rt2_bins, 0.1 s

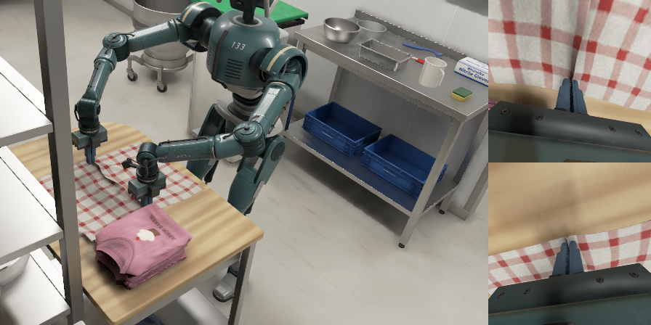R 548 -162 814, 1 0 -100, -100 1 -1, 2. L 536 154 814, 0 0 -100, -100 0 0, 2. Base. Camera 1255 1126 1892, -62 -52 -58, -71 69 14

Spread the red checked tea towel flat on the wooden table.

0 128 128 130 128 128 128 254 128 128 130 128 128 128 252 128 128 128
